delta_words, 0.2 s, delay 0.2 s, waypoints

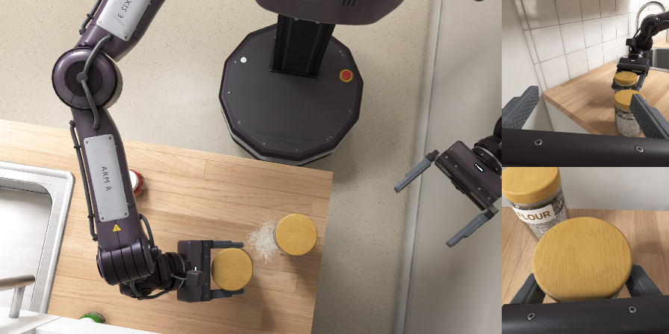R -35 1001 -59, 80 60 1, 1 0 -100, 78. L 288 831 42, -77 7 -64, -61 21 76, 110. Camera 1981, -1 99 14, 100 1 0

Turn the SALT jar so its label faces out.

R right 0 tipaway 0 close 10 L near 1 tipaway 0
